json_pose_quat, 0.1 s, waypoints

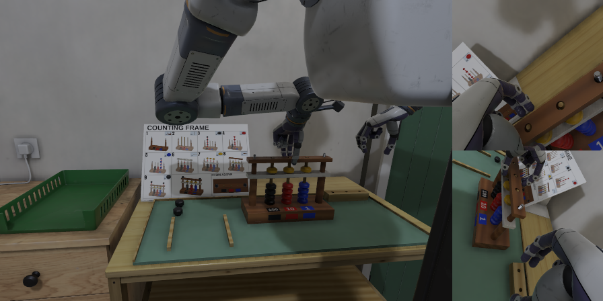R 427 -270 233, 0 0 -100, 49 87 0, 45, tips 15 17 125, 24 77 126, 7 77 125, -10 40 66, -22 39 59. L 452 -2 202, 0 0 -100, -100 3 0, 46, tips 15 -16 124, 24 -77 125, 6 -78 125, -10 -41 61, -21 -40 56. Base. Camera -254 295 411, 96 -13 -25, -13 -99 2
{"right": {"position": [0.427, -0.270, 0.233], "rotation": [0.001, 0.254, 0.967, 0.000], "gripper": 0.045, "thumb": [0.015, 0.017, 0.125], "index": [0.024, 0.077, 0.126], "middle": [0.007, 0.077, 0.125], "ring": [-0.010, 0.040, 0.066], "little": [-0.022, 0.039, 0.059]}, "left": {"position": [0.452, -0.002, 0.202], "rotation": [0.001, 0.697, -0.717, 0.001], "gripper": 0.046, "thumb": [0.015, -0.016, 0.124], "index": [0.024, -0.077, 0.125], "middle": [0.006, -0.078, 0.125], "ring": [-0.010, -0.041, 0.061], "little": [-0.021, -0.040, 0.056]}, "base": [0.000, 0.000, 0.000]}

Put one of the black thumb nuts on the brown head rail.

{"right": {"position": [0.428, -0.271, 0.233], "rotation": [-0.001, 0.258, 0.966, -0.002], "gripper": 0.046, "thumb": [0.015, 0.016, 0.125], "index": [0.024, 0.078, 0.126], "little": [-0.021, 0.038, 0.059]}, "left": {"position": [0.452, 0.002, 0.214], "rotation": [-0.001, 0.702, -0.712, -0.002], "gripper": 0.038, "thumb": [0.015, -0.025, 0.124], "index": [0.023, -0.074, 0.125], "middle": [0.006, -0.075, 0.125], "ring": [-0.010, -0.040, 0.065], "little": [-0.021, -0.039, 0.059]}}
